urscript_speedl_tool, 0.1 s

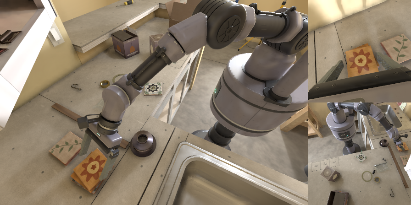R -210 491 144, -41 77 -49, -77 0 64, 110. Camera 1472, 0 76 65, 100 0 0

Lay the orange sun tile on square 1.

speedl(in_tool([0.002, 0.009, 0.049, 0.00, 0.00, 0.00]), a=5)
rq_move(0)
